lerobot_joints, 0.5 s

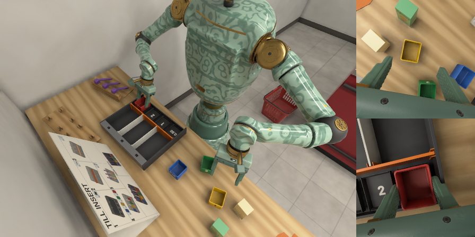R joints 31 46 -55 127 64 -108 93, 386 -197 52, 34 2 -94, 6 -100 0, 55. L joints 36 71 -34 123 92 -108 100, 433 388 175, 31 13 -94, 41 -91 1, 80. Torso joints 369. Base. Camera 745 466 857, -42 -44 -79, -74 67 2
{"right_j1.pos": 30.7, "right_j2.pos": 46.1, "right_j3.pos": -54.9, "right_j4.pos": 127.1, "right_j5.pos": 64.2, "right_j6.pos": -107.5, "right_j7.pos": 93.4, "right_grip.pos": 50, "left_j1.pos": 36.1, "left_j2.pos": 70.8, "left_j3.pos": -33.5, "left_j4.pos": 122.6, "left_j5.pos": 91.9, "left_j6.pos": -107.9, "left_j7.pos": 99.6, "left_grip.pos": 73, "t1.pos": 369.3, "forward.pos": 0.0, "left.pos": 0.0, "turn_left.pos": 0.0}

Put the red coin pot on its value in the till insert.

{"right_j1.pos": 29.6, "right_j2.pos": 46.0, "right_j3.pos": -55.4, "right_j4.pos": 125.5, "right_j5.pos": 61.6, "right_j6.pos": -104.6, "right_j7.pos": 91.0, "right_grip.pos": 47, "left_j1.pos": 36.2, "left_j2.pos": 70.7, "left_j3.pos": -33.6, "left_j4.pos": 122.6, "left_j5.pos": 91.8, "left_j6.pos": -107.9, "left_j7.pos": 99.7, "left_grip.pos": 73, "t1.pos": 369.3, "forward.pos": 0.0, "left.pos": 0.0, "turn_left.pos": 0.0}
